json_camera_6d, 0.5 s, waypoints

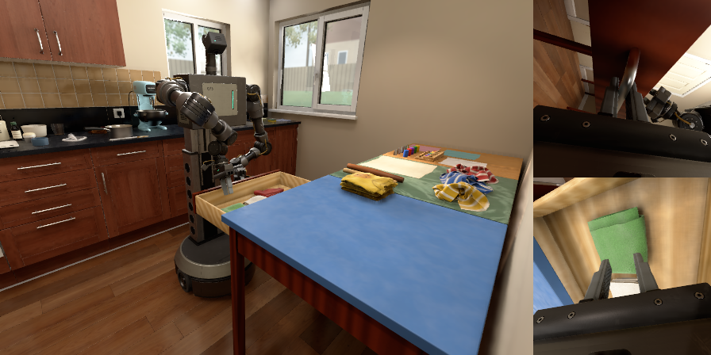R -178 67 1156, 24 97 -5, -63 19 75, 33. L -130 43 1422, 25 41 -88, 8 -91 -40, 12. Base. Camera 1266, 2 -94 -33
{"right": {"position": [-0.178, 0.067, 1.156], "rotation": [-0.735, 0.149, -0.661, -0.634, 0.195, 0.749], "gripper": 0.033}, "left": {"position": [-0.130, 0.043, 1.422], "rotation": [0.965, -0.025, 0.261, 0.085, -0.911, -0.402], "gripper": 0.012}, "base": [0.000, 0.000, 0.000]}

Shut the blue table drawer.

{"right": {"position": [-0.178, 0.039, 1.147], "rotation": [-0.733, 0.149, -0.663, -0.642, 0.167, 0.748], "gripper": 0.033}, "left": {"position": [-0.131, 0.042, 1.422], "rotation": [0.966, -0.038, 0.255, 0.073, -0.908, -0.412], "gripper": 0.000}, "base": [0.000, 0.000, 0.000]}
